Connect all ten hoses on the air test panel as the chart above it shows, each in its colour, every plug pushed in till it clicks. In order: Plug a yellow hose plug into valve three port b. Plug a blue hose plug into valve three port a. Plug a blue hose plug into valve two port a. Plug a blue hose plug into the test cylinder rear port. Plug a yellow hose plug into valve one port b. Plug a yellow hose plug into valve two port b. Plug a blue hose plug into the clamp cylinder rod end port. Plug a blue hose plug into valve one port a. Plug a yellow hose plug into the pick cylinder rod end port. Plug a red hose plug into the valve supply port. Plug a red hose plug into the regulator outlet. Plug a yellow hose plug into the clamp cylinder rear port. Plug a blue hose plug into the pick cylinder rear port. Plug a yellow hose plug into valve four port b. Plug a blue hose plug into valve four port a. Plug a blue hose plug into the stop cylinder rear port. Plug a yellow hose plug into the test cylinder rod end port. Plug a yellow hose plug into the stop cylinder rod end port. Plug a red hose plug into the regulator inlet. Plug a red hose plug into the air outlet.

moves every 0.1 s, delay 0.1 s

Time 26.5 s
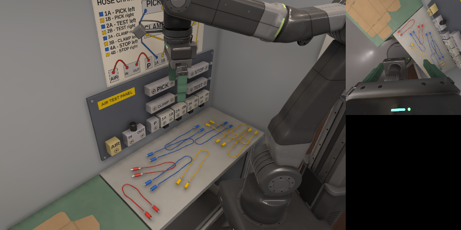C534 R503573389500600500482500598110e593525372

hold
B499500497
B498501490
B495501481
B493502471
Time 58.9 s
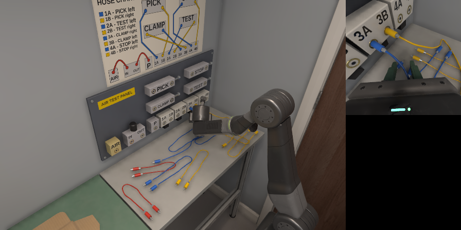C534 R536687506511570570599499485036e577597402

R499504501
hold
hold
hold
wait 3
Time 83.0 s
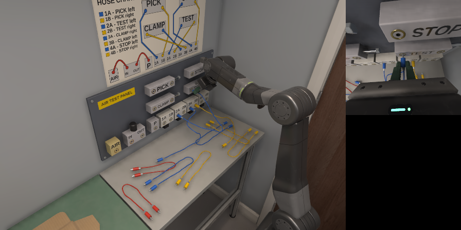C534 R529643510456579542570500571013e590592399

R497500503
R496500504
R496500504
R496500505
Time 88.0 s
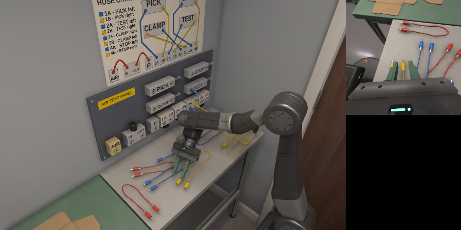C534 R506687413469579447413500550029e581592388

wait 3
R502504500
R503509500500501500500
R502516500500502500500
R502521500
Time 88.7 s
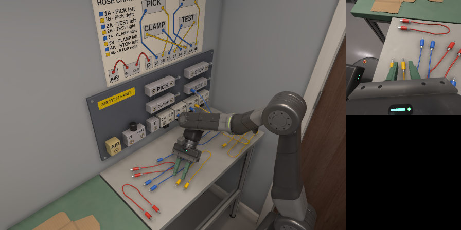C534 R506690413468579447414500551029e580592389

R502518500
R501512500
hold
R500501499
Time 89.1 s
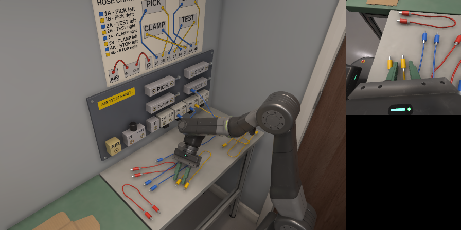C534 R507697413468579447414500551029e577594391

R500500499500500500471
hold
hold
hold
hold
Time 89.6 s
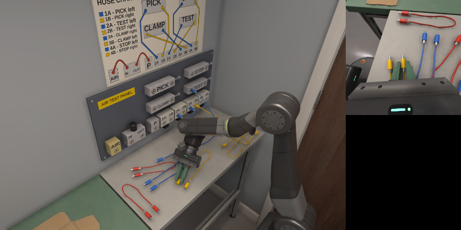C534 R507697413468578447414500552013e577594391

hold
R500493499
R500485500500502500500
R502474504500508500500
R503466511500515500500
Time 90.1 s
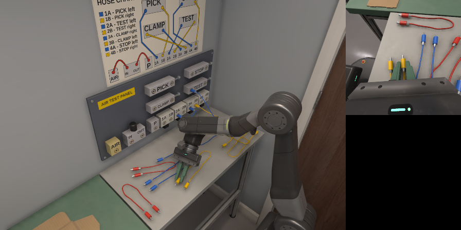C534 R506695413468579447415500552012e579593390

R505466524500523500500
R507472535500529500500
R508478541500532501500
R509483542500533500500
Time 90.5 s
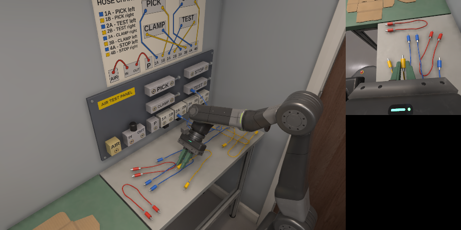C534 R508681423452579461437500577012e590589384

R509486541501534500500
R508488541501535500500
R507489541501535500500
R506490542501535500500
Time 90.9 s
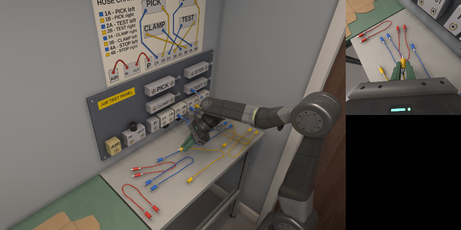C534 R512674442439578489483500599012e597587380

R504491543501535500500
R502492543500534500500
R498493544500531500500
R493495543501529500500
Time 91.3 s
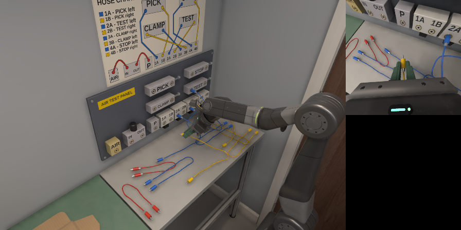C534 R514670461442579521535501594012e598587379

R485499539501525500500
R480502532501520500500
R482504523501512500500
R486503514501505500500
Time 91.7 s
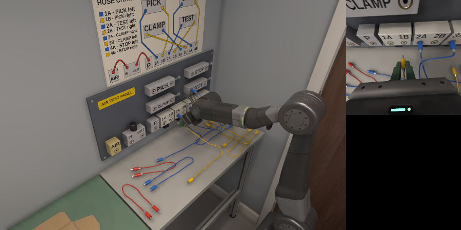C534 R510669477453579540565501576012e589589386

R493501506
R498500501
hold
hold
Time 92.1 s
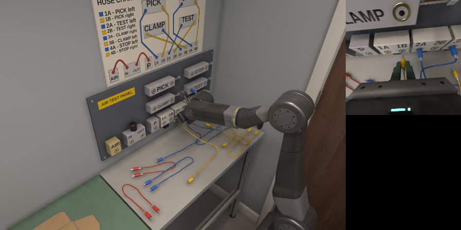C534 R505670482456578544571500571012e585591389

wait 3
R500499500
R499499501
R498499502500500499500
R498499502
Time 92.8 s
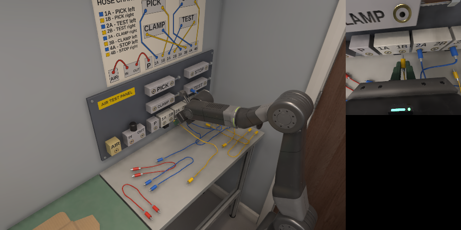C534 R505670482456578544571500571012e584591389

R498499501
R498499502
R497499503
R497499503
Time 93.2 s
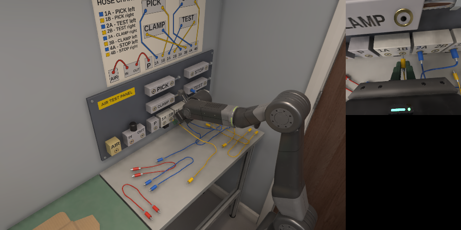C534 R503670483457579544571500571012e583592390

R497499503
R497499503
R497499503
R497499503
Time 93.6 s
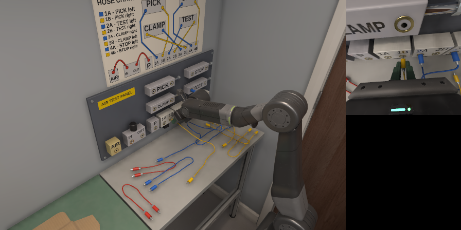C534 R502670485457579544571500571012e582592392

R496499504
R496499504
R495499505
R494500506
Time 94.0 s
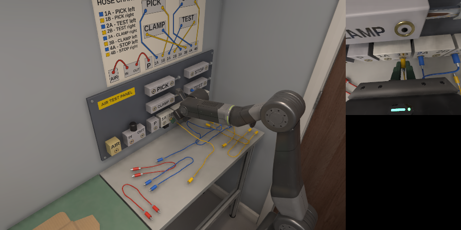C534 R501670486457579543571500571012e580593393

R494500506
R500500500500500500500
hold
R500500500501500501500
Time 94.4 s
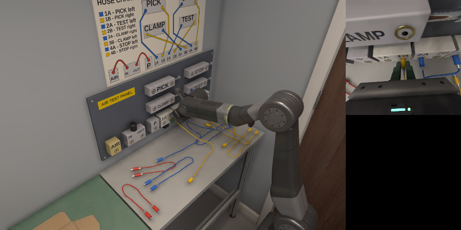C534 R500670487457580543571500571012e580593393

hold
R500499500500500500500
hold
R500499500500500500516
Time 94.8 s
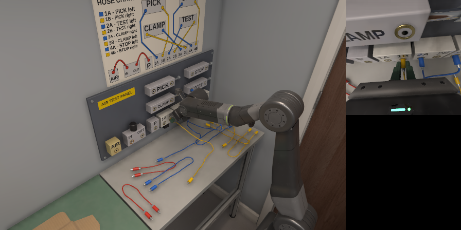C534 R500670487457579543571500571012e580593393

R500499501501500501500
hold
R500500500
hold
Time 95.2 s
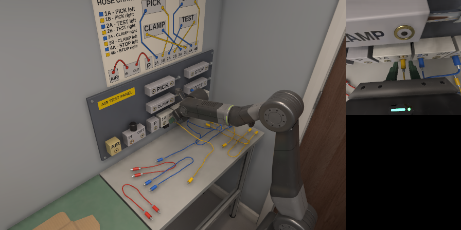C534 R500670487456579544571500571028e580593393

R503497496
R508493492
R516486485
R524478477500501500500
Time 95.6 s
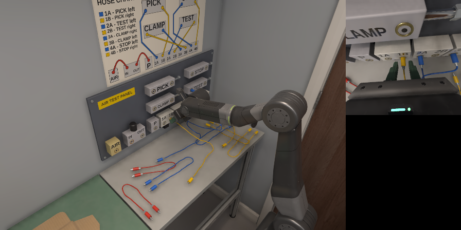C534 R502669485456579544571500571028e582592392

R534475472500505500500
R544478470500511500500
R551484472500516500500
R554490476499520500500
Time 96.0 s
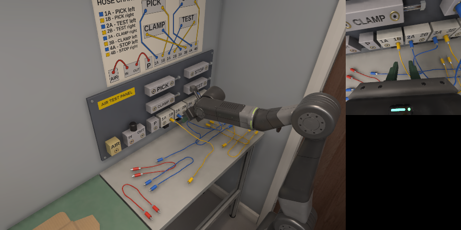C534 R519659473462578549578500562028e596587379

R556497485499523500500
R558503496500524499500
R557508507500525499500
R555511515500527500500
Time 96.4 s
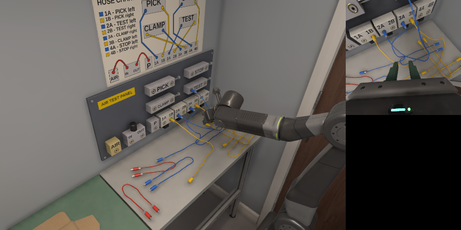C534 R540658467477579558593500537028e611586367

R553514521500528500500
R551515524500527499500
R550516526500527499500
R549517528500527499500
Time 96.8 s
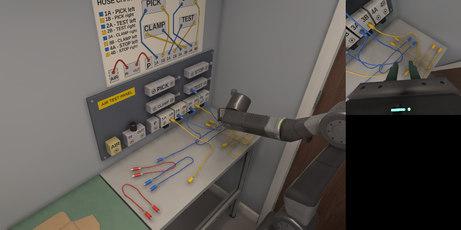C534 R564663475501579562600500497028e610586367

R548518530500527500500
R548518531501526500500
R549520530501524499500
R548523530500523499500
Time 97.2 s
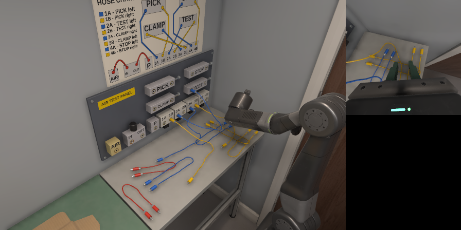C534 R585671488525579556591501459028e603587379

R542525526500519499500
R532527520500515500500
R520524512501510500500
R509519505501505499500
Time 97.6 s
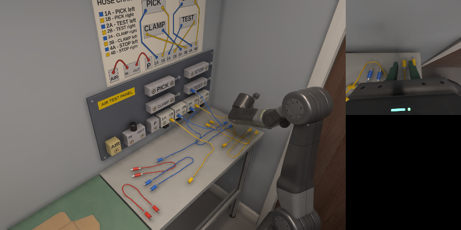C534 R603682499540579546576500435028e598590395

R503511500500502499500
R500505499
hold
hold
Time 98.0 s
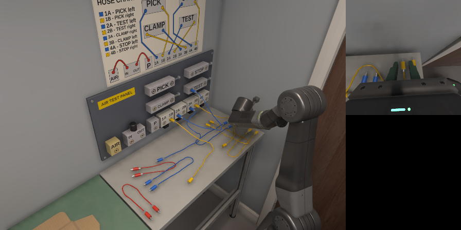C534 R605688500543578545572500431028e597591400

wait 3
R500504500
R500509501500500501500
R499516501
R499520500
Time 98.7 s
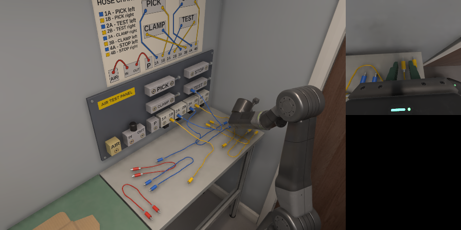C534 R605690501542579545572500431028e597592401

R500518500
R500512499
R500506499
hold
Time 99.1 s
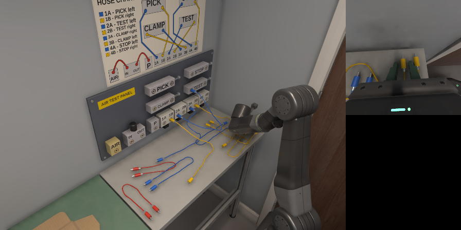C534 R605697501542579545572500431028e595594406

hold
R500500499500500500472
hold
hold
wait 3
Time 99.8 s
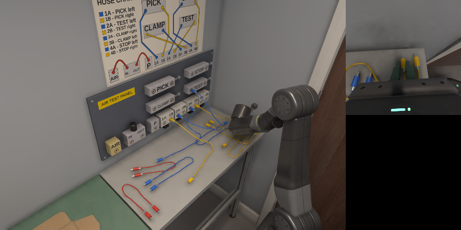C534 R605697501542579545573500431014e595594406

hold
hold
hold
R500493500
R500484499500498500500
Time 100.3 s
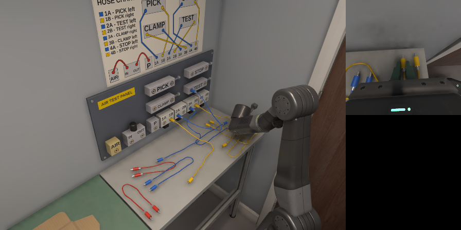C534 R605697501542579545573500431012e595594406

R496472496500494500500
R491464491499490499500
R480462481498485498500
R469466471498480497500
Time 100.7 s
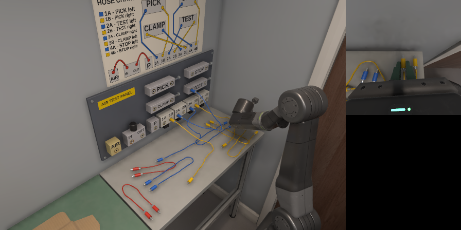C534 R603689500540579547577500436012e598591397

R463472465498476496500
R462477464498474496500
R460480466499472496500
R458483468499471496500
